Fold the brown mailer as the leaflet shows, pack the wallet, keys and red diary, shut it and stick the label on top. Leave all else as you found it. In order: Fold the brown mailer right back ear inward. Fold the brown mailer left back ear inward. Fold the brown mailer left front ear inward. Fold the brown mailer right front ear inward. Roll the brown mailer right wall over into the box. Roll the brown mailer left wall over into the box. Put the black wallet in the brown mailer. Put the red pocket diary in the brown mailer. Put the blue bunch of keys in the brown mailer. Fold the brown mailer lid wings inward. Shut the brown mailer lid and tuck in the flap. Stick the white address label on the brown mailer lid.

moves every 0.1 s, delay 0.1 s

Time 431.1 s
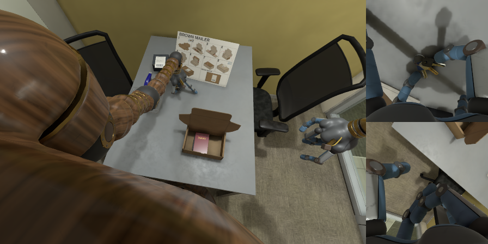C563 R630662308475596510526497596103t500440679i475500613m500563679r514500654e669550208 L493745445500600500465500406046t500532663i644500660m500467664r354500658e463640351 E532564

Lt500503501i502500498m500503499
Lt500501500i500501500m500505497r503500502
Lt500499500i496500503m500506497r507500506
Lt500498499i493500505r508500506
Li494500505r508500506
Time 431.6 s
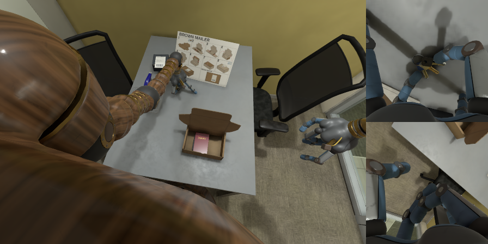C563 R629661308475596510526497596103t500440679i475500613m500563679r514500654e669550208 L493745445500600500465500406043t500532663i639500664m500470662r359500661e463640351 E532564

Li496500503r508500506
Li496500503r508500506
Lt500498498m500504498r508500506
Lt500497498m500505498r508500505
Lr508500505
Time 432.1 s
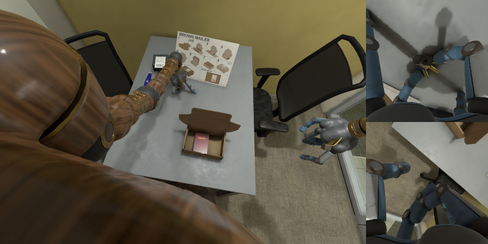C563 R630662308475596510526497596103t500440679i475500613m500563679r514500654e669550208 L493745446501600500465500406041t500532662i635500667m500471662r363500665e463640351 E532564

Lr508500505
Lr508500505
L499499498
L499495498
L499491498r508500505
L499488499r508500505
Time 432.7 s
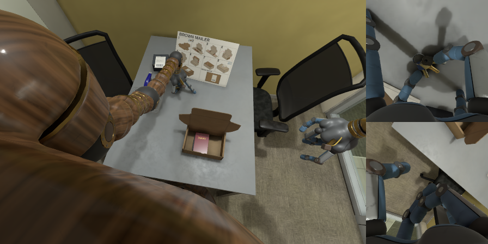C563 R630662308475596510526497596103t500440679i475500613m500563679r514500654e669550208 L493744445500600500465500406041t500532662i633500669m500471663r369500669e463641350 E532564

L499490499t500498499i501500499r507500504
L499495499
L499498499
hold
hold
